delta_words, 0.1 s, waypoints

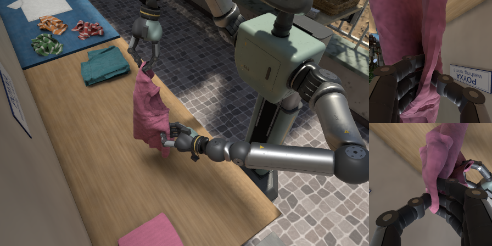R -143 526 688, -24 92 -31, 97 21 -11, 0, tips 0 -5 142, 23 11 147, 0 11 146, -23 11 147. L -79 762 578, -78 34 53, -59 -10 -80, 0, tips 0 6 142, 23 -11 147, 0 -10 145, -23 -11 146. Base. Camera 1898, -1 77 64, 100 1 0

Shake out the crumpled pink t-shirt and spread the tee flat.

R left 6 down 8 away 9 ccw 6 tipleft 1t500509495i500500500m500485493r500500500 L right 16 up 19 near 21 tipnear 8 cw 1 tipright 5t500490495i500500500m500514494r500500500 B500500500
